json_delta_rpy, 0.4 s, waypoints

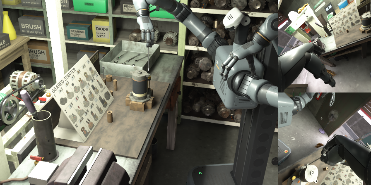R 492 -80 1179, 1 4 -100, -13 99 4, 5, tips 17 38 123, 25 59 124, 6 59 124, -14 43 56. L 208 422 1249, 0 1 -100, -100 0 0, 96, tips 17 13 122, 29 -106 123, 6 -107 125, -18 -107 121. Base. Camera 675 1584 1848, -7 -87 -49, -100 8 -1

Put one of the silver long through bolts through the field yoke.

{"right": {"position": {"x": 0.0, "y": -1.4, "z": -10.8}, "rotation": {"roll": 1.0, "pitch": -0.1, "yaw": 0.0}, "grip": 0.00, "thumb": {"thumb_x": 1.7, "thumb_y": 14.0, "thumb_z": -4.7}, "index": {"index_x": -1.0, "index_y": -7.1, "index_z": -2.7}, "middle": {"middle_x": 0.0, "middle_y": -7.6, "middle_z": -3.0}, "ring": {"ring_x": 0.1, "ring_y": 0.0, "ring_z": -0.1}}, "left": {"position": {"x": 0.1, "y": -0.4, "z": 0.1}}}
